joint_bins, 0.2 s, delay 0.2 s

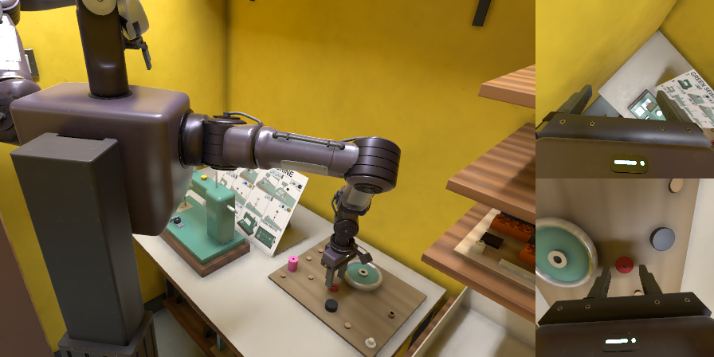R joints 73 105 -118 103 -45 -5 -143, 214 -535 49, 0 0 -100, -74 67 0, 48. L joints 147 27 -129 79 -74 34 136, 601 213 554, 39 -1 -92, -1 -100 0, 110. Torso joints 806. Base. Camera -601 -372 822, 87 7 -48, 11 -99 6

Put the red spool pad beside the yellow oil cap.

126 124 124 125 133 129 129 111 128 128 128 128 128 128 128 255 128 128 128 128
